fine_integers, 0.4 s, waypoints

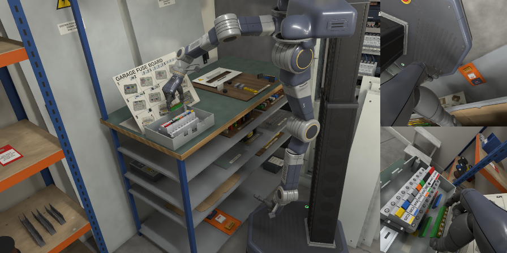R 581 -60 963, 1 0 -100, 52 85 0, 46, tips 15 6 124, 15 88 126, 7 44 64, -10 42 58, -21 41 52. L 171 92 513, 72 -58 -38, 49 6 87, 96, tips 15 12 123, 21 -106 124, 4 -106 125, -13 -107 122, -28 -104 102. Base. Camera 162 1231 1616, 23 -84 -50, -97 -21 -10
58147,-6004,96333,8531,30157,39,4571,1494,562,12418,1528,8819,12557,668,4447,6431,-1003,4169,5773,-2147,4079,5214,17056,9238,51251,15954,11600,3535,9600,1506,1198,12309,2108,-10568,12423,399,-10622,12529,-1253,-10687,12156,-2814,-10439,10221,0,0,0

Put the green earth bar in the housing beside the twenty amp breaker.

58163,-5956,92036,8499,30058,142,3052,1694,1362,12417,1509,7995,12601,670,4455,6432,-1008,4227,5712,-2099,4057,5268,17071,9226,51253,15957,11602,3536,9600,1506,1198,12309,2108,-10567,12423,399,-10621,12529,-1253,-10687,12156,-2814,-10439,10221,4,0,2
